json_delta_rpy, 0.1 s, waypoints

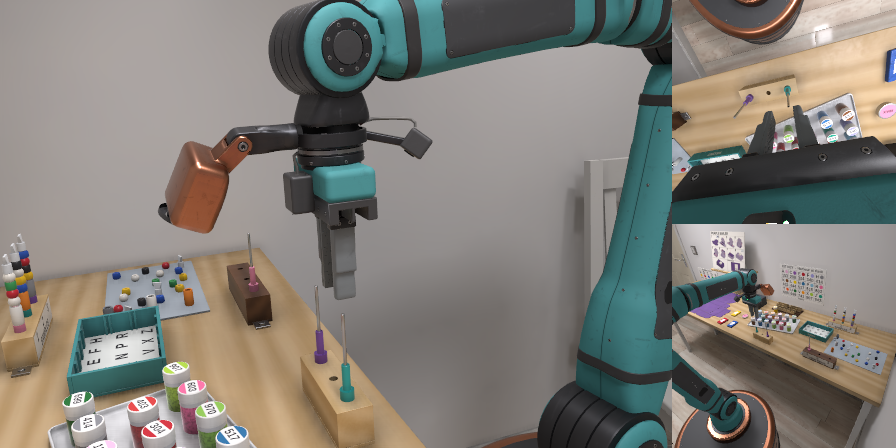R 463 -78 176, 0 -1 -100, 32 95 -1, 26. Base. Camera 796 363 379, -58 -77 -25, -79 62 -6

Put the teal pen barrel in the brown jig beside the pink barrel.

{"arm": {"position": {"x": 2.2, "y": 6.1, "z": -9.2}, "rotation": {"roll": 0.5, "pitch": -0.1, "yaw": 0.4}}, "base": {"forward": 0.3, "left": -0.7, "turn_left": 0.0}}
